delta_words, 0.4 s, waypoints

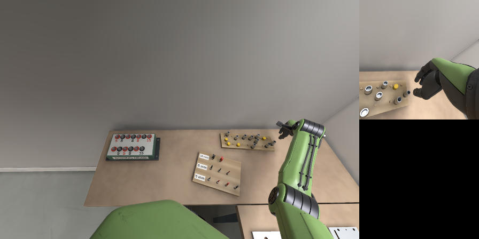R 524 620 371, 2 100 2, 63 -3 78, 18, tips 15 31 125, 24 63 126, 6 64 125, -10 40 66. Base. Head 32 53. Camera 750, 0 80 60, 100 0 0

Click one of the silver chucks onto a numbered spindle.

R right 3 down 82 away 1 tipaway 0 open 1t500500500i500500500m500500500r500500500 B500500500
